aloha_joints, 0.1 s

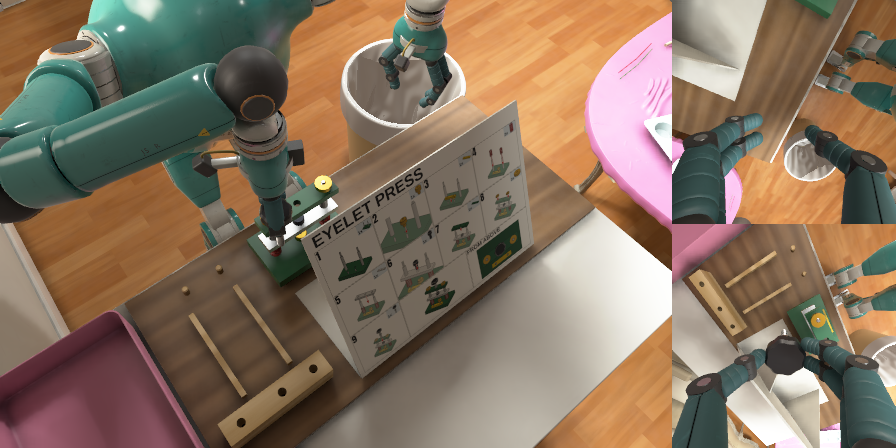R joints 139 62 -72 95 115 -106 -86, 483 -123 286, 1 0 -100, -90 43 -1, 38, tips 0 -28 145, 12 26 147, -12 28 147. L joints 142 92 -83 129 -60 95 -90, 374 232 214, 0 0 -100, -93 -37 0, 46, tips 0 32 145, 12 -31 146, -12 -31 146. Torso joints 342. Base. Camera 834 -287 900, -40 31 -86, 60 80 1
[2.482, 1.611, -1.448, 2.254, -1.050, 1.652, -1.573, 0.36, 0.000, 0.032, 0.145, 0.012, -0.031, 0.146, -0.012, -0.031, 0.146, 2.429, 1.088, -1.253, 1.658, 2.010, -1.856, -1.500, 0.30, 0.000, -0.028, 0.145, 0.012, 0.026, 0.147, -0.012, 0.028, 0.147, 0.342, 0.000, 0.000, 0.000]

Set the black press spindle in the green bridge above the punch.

[2.484, 1.612, -1.447, 2.255, -1.049, 1.653, -1.572, 0.37, 0.000, 0.031, 0.145, 0.012, -0.031, 0.146, -0.012, -0.031, 0.146, 2.473, 1.012, -1.242, 1.738, 2.075, -1.813, -1.681, 0.18, 0.000, -0.012, 0.141, 0.012, 0.014, 0.144, -0.012, 0.014, 0.143, 0.341, 0.000, 0.000, 0.000]
